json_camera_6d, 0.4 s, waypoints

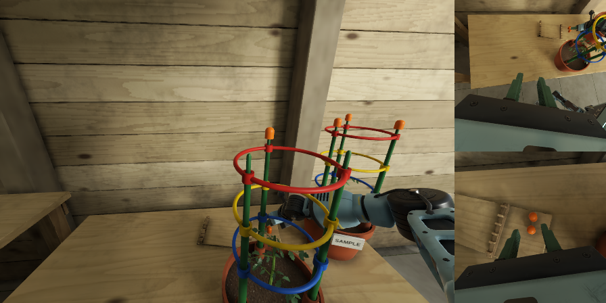R 211 327 771, -20 59 78, 94 -11 32, 44. L -300 75 126, 13 59 80, 97 8 -22, 30. Base. Head -40 19. Camera 1308, 0 -94 -33
{"right": {"position": [0.211, 0.327, 0.771], "rotation": [-0.277, -0.801, 0.532, 0.941, -0.112, 0.320], "gripper": 0.044}, "left": {"position": [-0.300, 0.075, 0.126], "rotation": [0.193, -0.807, 0.558, 0.972, 0.079, -0.220], "gripper": 0.030}, "base": [0.000, 0.000, 0.000], "head": [-0.698, 0.340]}

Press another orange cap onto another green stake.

{"right": {"position": [0.210, 0.333, 0.774], "rotation": [-0.277, -0.800, 0.532, 0.941, -0.113, 0.320], "gripper": 0.044}, "left": {"position": [-0.300, 0.075, 0.126], "rotation": [0.193, -0.807, 0.558, 0.972, 0.079, -0.221], "gripper": 0.030}, "base": [0.000, 0.000, 0.000], "head": [-0.698, 0.340]}
